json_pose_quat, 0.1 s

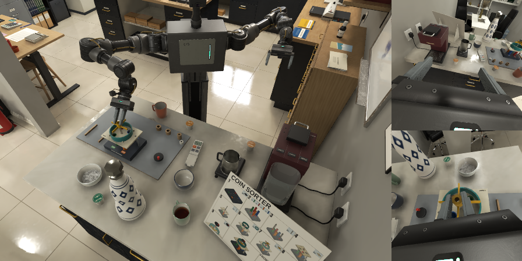R 570 -445 208, 71 -29 -64, -37 -93 0, 22. L 338 432 361, 84 -41 -36, -46 -88 -8, 110. Base. Camera 1453 -108 1090, -67 5 -74, 8 100 0
{"right": {"position": [0.570, -0.445, 0.208], "rotation": [0.081, 0.889, -0.172, 0.416], "gripper": 0.022}, "left": {"position": [0.338, 0.432, 0.361], "rotation": [0.103, 0.796, -0.219, 0.554], "gripper": 0.110}, "base": [0.000, 0.000, 0.000]}

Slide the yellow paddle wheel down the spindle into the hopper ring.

{"right": {"position": [0.570, -0.445, 0.203], "gripper": 0.000}}
